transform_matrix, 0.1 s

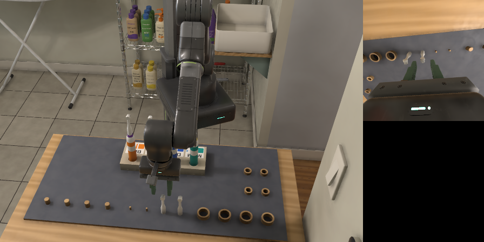R 546 -306 110, -1 0 -100, -43 -90 0, 36. Base. Camera 1273 -495 1026, -72 25 -65, 33 94 0
matrix: 0.903 -0.431 -0.006 0.546 -0.431 -0.903 -0.001 -0.306 -0.005 0.004 -1.000 0.110; gripper: 0.036
base: 0.000 0.000 0.000

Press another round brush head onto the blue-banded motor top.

matrix: 0.903 -0.430 0.000 0.551 -0.430 -0.903 -0.002 -0.306 0.001 0.002 -1.000 0.107
